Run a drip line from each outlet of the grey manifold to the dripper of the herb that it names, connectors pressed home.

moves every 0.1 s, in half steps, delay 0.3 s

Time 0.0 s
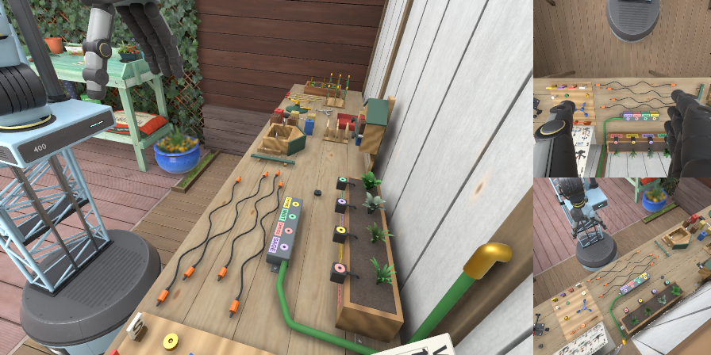C534 R439530378500600500531500595152t500408676i530590678m500590678r470590678e338440431

hold
Ri500503499r500503499
Ri500513494r500513494
Ri500520490r500520490
Ri500528483r500528483
Ri500522485r500522485
Ri500512490r500512490
Ri500506494r500506494
Ri500504496r500504496
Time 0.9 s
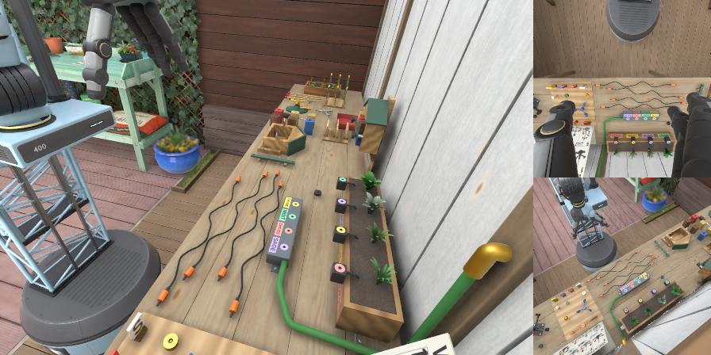C534 R439530378500600500531500595152t500407676i530615665m500590678r470615665e338440431

Ri500505495r500505495
R501504497t500504500m500497500
R506510494t500507500m500493500
R513520486t500510500m500490500
R519530476501500497500t500511500m500490500
R523540467502504492500t500510499m500490499
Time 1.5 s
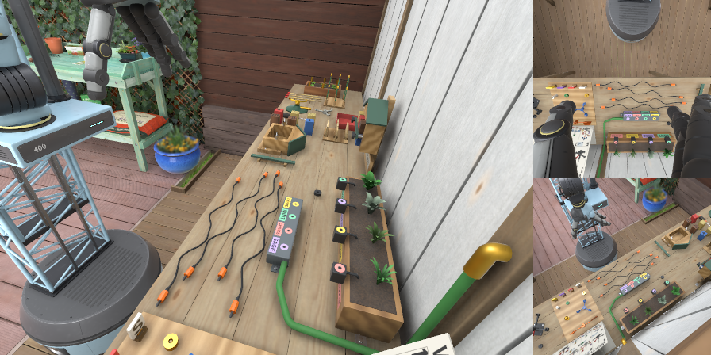C534 R439531378500600500531500595152t500410676i530619662m500588678r470619662e338441431

R526544461506508485500t500508499m500490499
R527546458507512476500t500506499m500489499
R529546457510518467500t500506500m500489500
R527546458509524461500t500507500m500489500
R528548460507528458500t500508500m500489500
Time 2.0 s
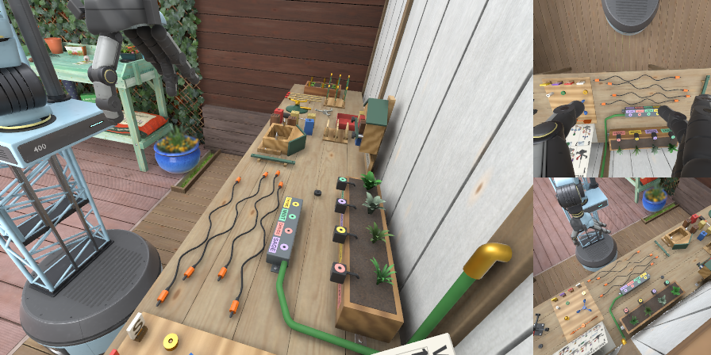C534 R445540371507600503535495594124t500424676i530619662m500571678r470619662e343442426

R530550463505530459500t500508500m500489500
R532550467503532460500t500509500m500489500
R533552469501532463500t500509500m500488498
R532556471500534466500t500509500m500488493
R534556475498534471500t500509500m500488488
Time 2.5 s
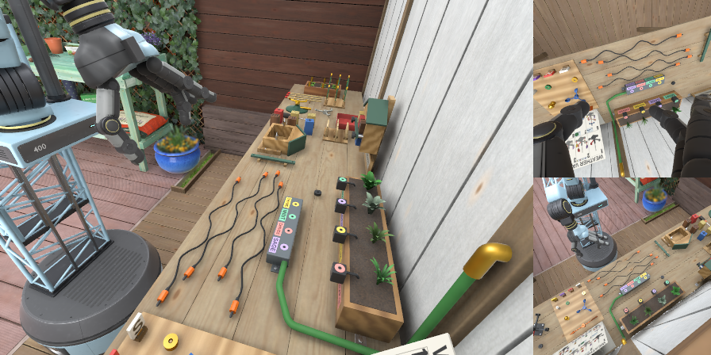C534 R454554359542591503552473581096t500435676i530619662m500553678r470619662e341443421

R532556476496534475500t500509500m500489485
R532552480495530478500t500509500m500490489
R528550480495528482500t500509496m500490494
R526544481494526485500t500510491m500490498
R522540486494522489500t500511486m500494499
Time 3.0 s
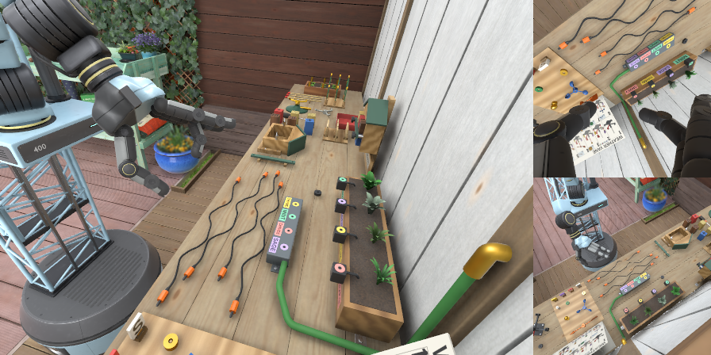C534 R463567353560579488564461566067t500445676i530619662m500535664r470619662e343444417

R517532489494520494500t500511485m500495500
R516528491497516495500t500510489
R520528491497518495500t500509494
R524538482495522496500t500507499
R531550481494526497500t500506501
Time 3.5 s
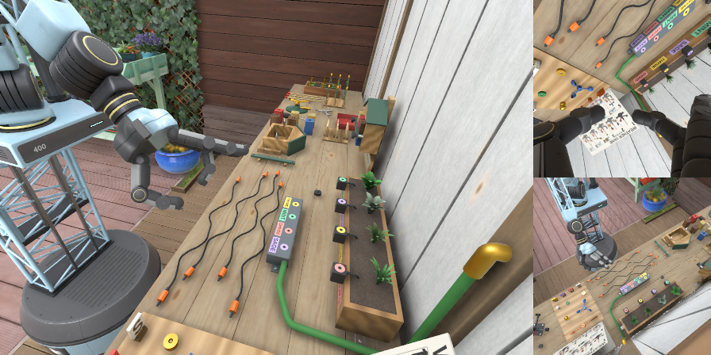C534 R468577348563573472573458554039t500463661i530619662m500525660r470619662e345449404

R533560482495528498500t500506501
R531560477496530502500t500503500i500505495m500497499r500505495e569546467
R531560477497530506500t500505498i500503498m500492496r500503498e574546478
R530562479498530508500t500502500i500506495m500500499r500506495
R529562478499528512500t500502499i500504496m500497499r500504496
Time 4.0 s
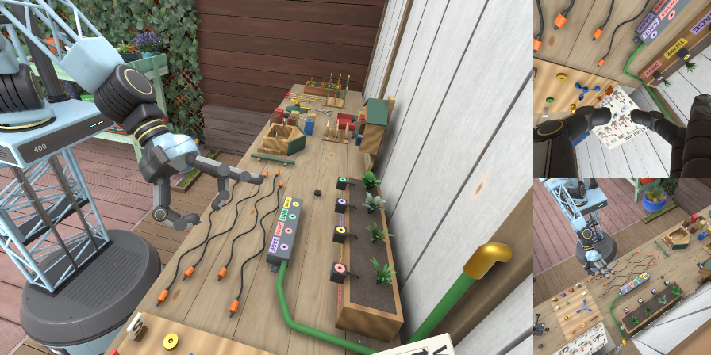C534 R475589343557570457582458539028t500472658i530619662m500523660r470619662e352458390

R528560476503528514500t500500501i500503497m500504502r500503497
R528560476504528516500
R527562479508528519500e565568474
R524562478511528521500e561576465
R523560476514528522500
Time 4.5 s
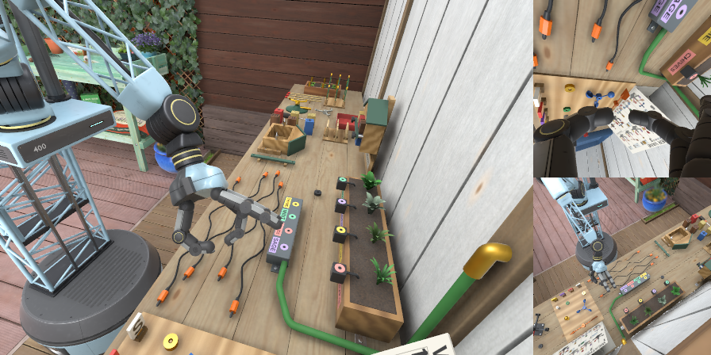C534 R481605337537575445593466516022t500475657i530623658m500520659r470623658e371471385

R521554480518528520500
R516548484519526519500
R511538487518522516500
R507532492514516513500
R504522495508510507500
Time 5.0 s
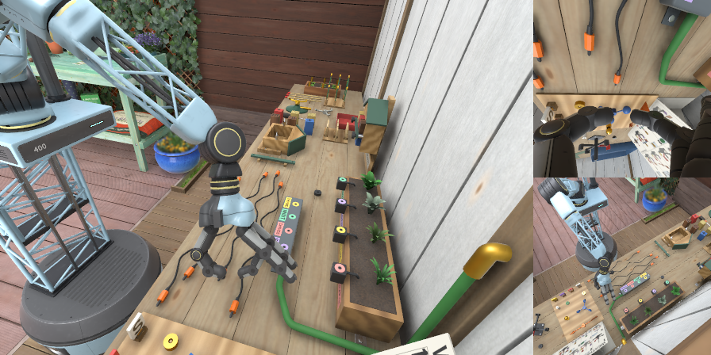C534 R487621332508586450598484489024t500475658i530624657m500522660r470624657e387490377

R502512499504506503500
hold
R500500500500500500500
hold
hold
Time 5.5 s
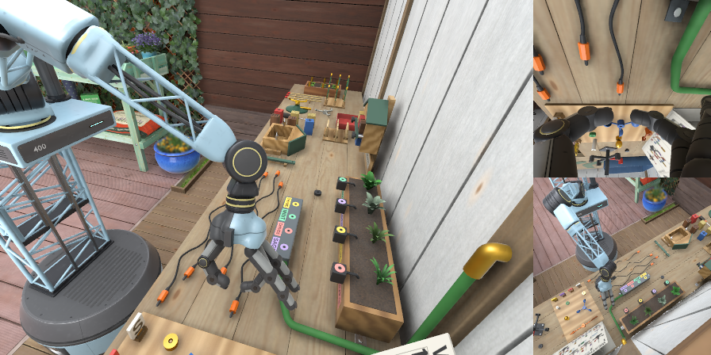C534 R488627331496590458597494477024t500475658i530624657m500522660r470624657e393503372

R500514500
R500532500500502500500
R499550498500504500500
R499558498500504500500
R497558499
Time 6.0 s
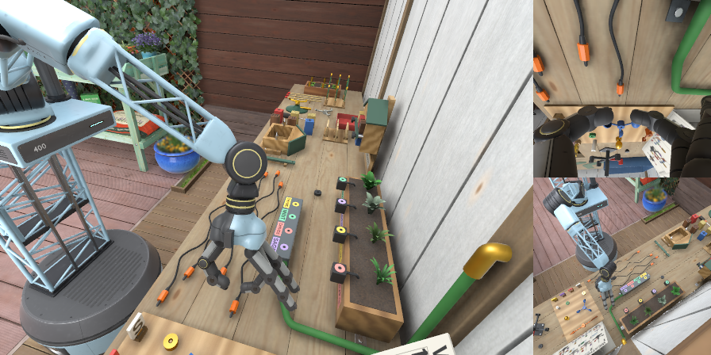C534 R488629331496590458597494477024t500475658i530624657m500522660r470624657e393503372

R498554501500502500500
R500540500
R500526500
hold
hold
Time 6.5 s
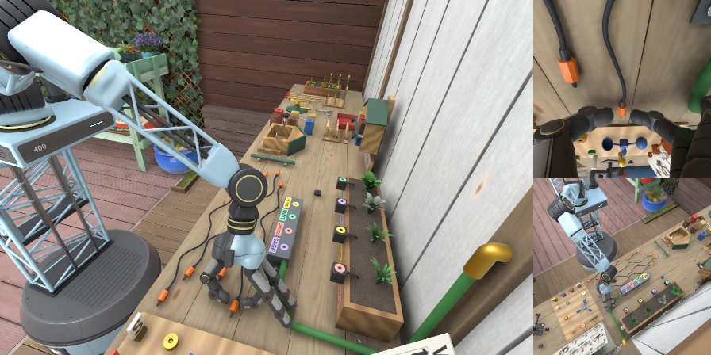C534 R487643330494591458596494474024t500475658i530626656m500522660r470624657e397512371

Ri500495505
hold
Rt500502500m500499500
R498506501t500505500i500495504m500495500
R498508501i500496504
Rt500504501
Rt500503501m500495500
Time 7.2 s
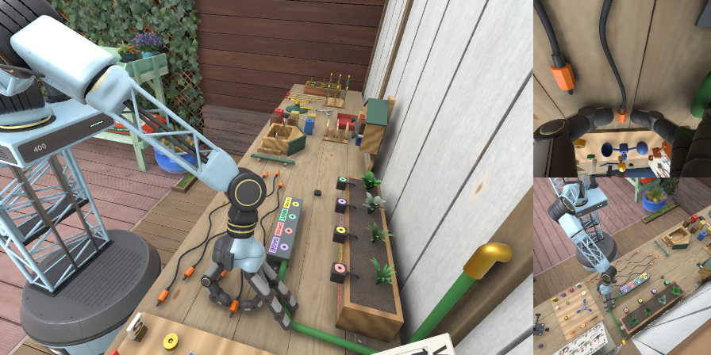C534 R488645330495591458596493474022t500477657i530629653m500521660r470624657e398513370

hold
Rt500503501m500495501
R499500498t500499500m500499500
R500492500t500507496i500493507m500487492r500497503
R500480504501504497500t500515490i500491508m500475482r500493506
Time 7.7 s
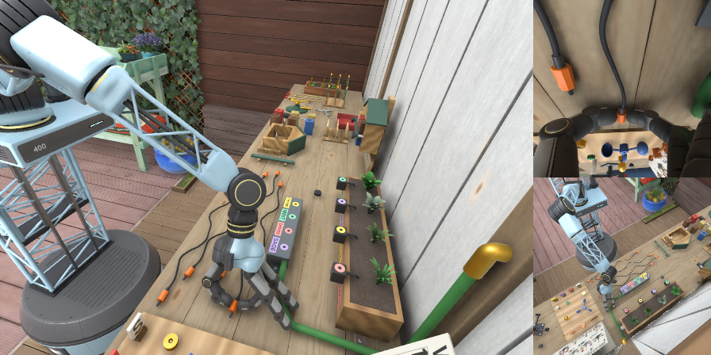C534 R488645330495591458596493474011t500481658i530630652m500515660r470624657e398513370

R503468510504510491500t500521486i500491508m500468475
R508466519506522478500t500519487i500492507m500471478r500492506
R513470525510530467500t500518489i500492506m500473482r500492506
R516472530510538460500t500515491i500492506m500477486r500492506e473450510
R516472530510540456500t500514492i500492506m500479487r500492505
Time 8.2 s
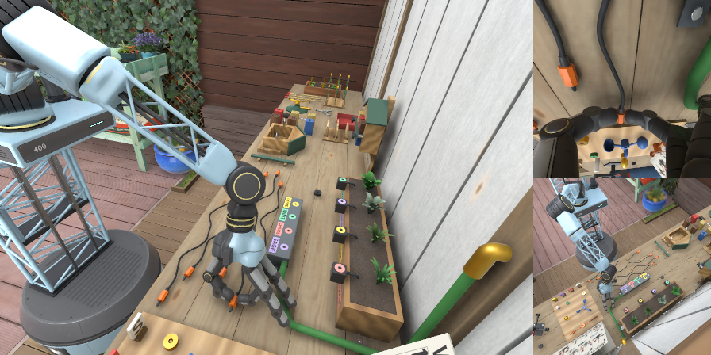C534 R489639332499592460593486466009t500482657i530620661m500513659r470617663e395509370

R517474532509540454500t500516491i500492505m500475484r500492505
R516474530508538457500t500518489i500492505m500472481r500492505
R517476532508536459500t500520487i500492505m500469478r500492505
R520478532507534462500t500522485i500492505m500467474
R520480532506532465500i500492504
